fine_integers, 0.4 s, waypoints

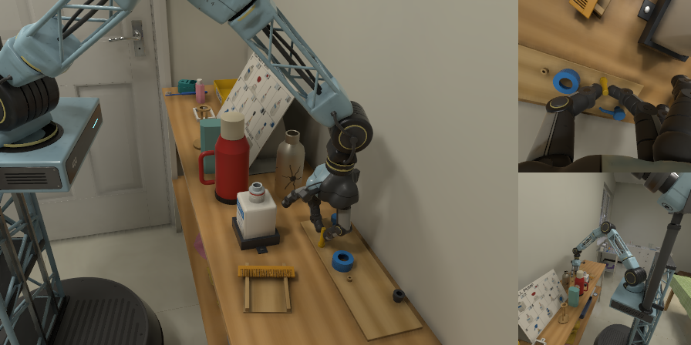R 750 -160 64, -4 6 -100, -47 88 7, 7, tips 0 -15 176, 30 114 165, 0 15 178, -30 111 168. Base. Camera 500 -932 714, 10 84 -53, 100 -9 4
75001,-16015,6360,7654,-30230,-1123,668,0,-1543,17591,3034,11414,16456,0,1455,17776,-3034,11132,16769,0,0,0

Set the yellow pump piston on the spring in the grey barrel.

74919,-16048,8132,7654,-30231,-1123,0,0,-323,17086,3034,10330,17193,0,-350,17076,-3034,10533,17132,-3,0,-3
